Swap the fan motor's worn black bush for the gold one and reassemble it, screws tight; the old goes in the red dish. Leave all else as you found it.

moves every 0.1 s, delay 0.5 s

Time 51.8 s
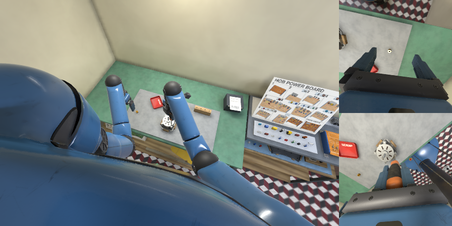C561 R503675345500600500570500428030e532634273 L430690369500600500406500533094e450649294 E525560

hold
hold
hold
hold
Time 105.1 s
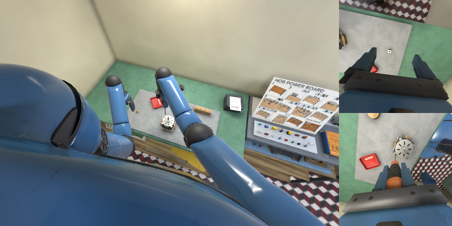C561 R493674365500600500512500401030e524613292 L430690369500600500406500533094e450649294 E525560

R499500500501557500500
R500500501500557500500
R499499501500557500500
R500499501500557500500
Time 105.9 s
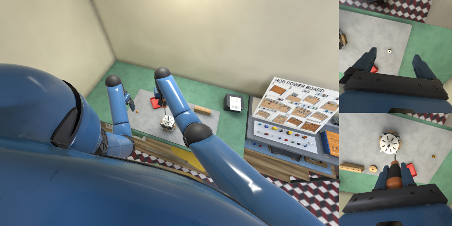C561 R492674365500600500400500506030e523613292 L430690369500600500406500533094e450649294 E525560

R501499501500557500500
R501499501501557500500
R501500500501553500500
R501504500500533500500
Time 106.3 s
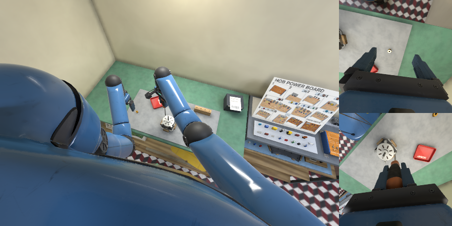C561 R492674366500600500440500580030e523612292 L430690369500600500406500533094e450649294 E525560

R501508500
R500506500
R500503499500500500500
hold
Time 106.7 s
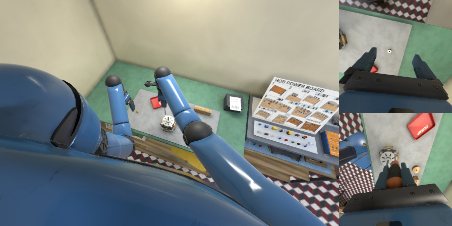C561 R492674366500600500522500598030e523611292 L430690369500600500406500533094e450649294 E525560

hold
R499503500500475500500
R499503499500451500500
R499503499500443500500
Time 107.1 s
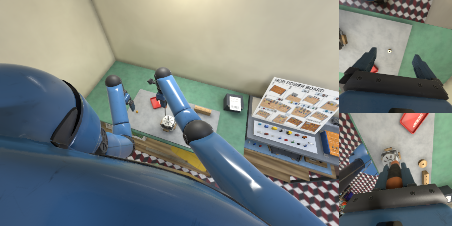C561 R492676366500600500540500592030e523610293 L430690369500600500406500533094e450649294 E525560

R499503499500442500500
R500503499500442500500
R500503499500442500500
R500503499500442500500
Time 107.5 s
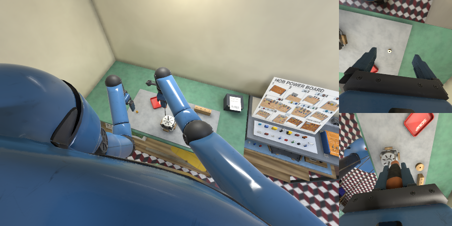C561 R492676366500600500516500599030e523611293 L430690369500600500406500533094e450649294 E525560

R501503499500442500500
R501503499500442500500
R501503499500442500500
R501503499500442500500
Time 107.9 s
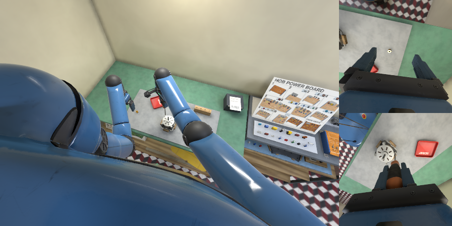C561 R492676366500600500435500576030e523611293 L430690369500600500406500533094e450649294 E525560

R501503499500442500500
R502503499500442500500
R502503500500442500500
R501503500500442500500
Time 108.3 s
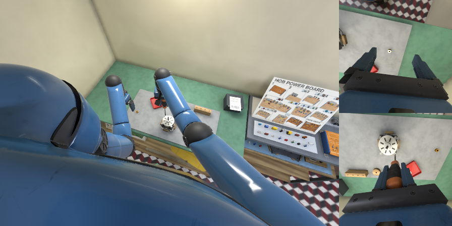C561 R492676365500600500400500500030e523612292 L430690369500600500406500533094e450649294 E525560

R501503500500442500500
R501503500500442500500
R501503501500442500500
R501503501500442500500
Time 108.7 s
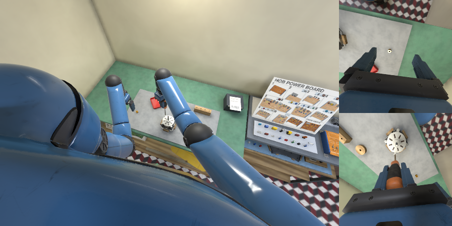C561 R492676365500600500436500423030e524613292 L430690369500600500406500533094e450649294 E525560

R501503501500442500500
R500503501500441500500
R500502501500446500500
R500499500500466500500
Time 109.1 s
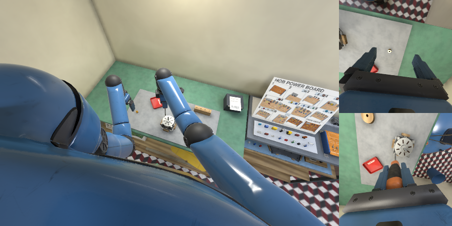C561 R493676365500600500517500402030e524613292 L430690369500600500406500533094e450649294 E525560

R500495500500491500500
R500494499500522500500
R500496498500546500500
R500499498500555500500
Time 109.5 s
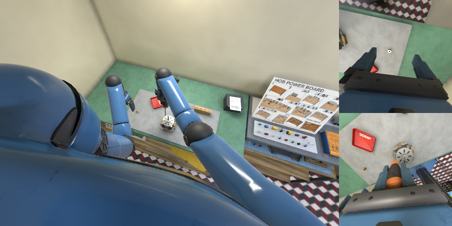C561 R493676366500600500586500450030e524612293 L430690369500600500406500533094e450649294 E525560

R500499499500556500500
R500499499500556500500
R499500499500557500500
R499500499500557500500
